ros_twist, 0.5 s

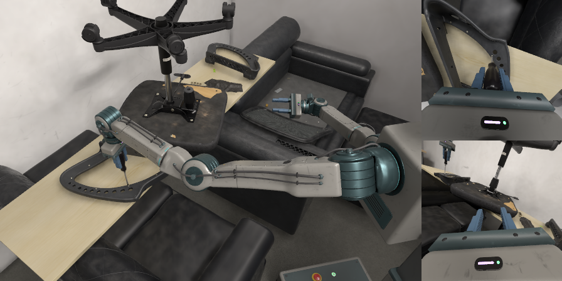R 764 159 916, 25 97 2, 86 -23 45, 40. L 489 861 968, 0 0 -100, -85 52 0, 30. Camera -366 684 1865, 70 -13 -70, -19 -98 0

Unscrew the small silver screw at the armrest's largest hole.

right_twist: {linear: {x: 0.000, y: 0.001, z: 0.000}, angular: {x: 0.00, y: 0.00, z: 0.00}}
right_gripper: {position: 0.040}
left_twist: {linear: {x: 0.001, y: -0.002, z: -0.008}, angular: {x: 0.00, y: 0.00, z: 0.00}}
left_gripper: {position: 0.000}
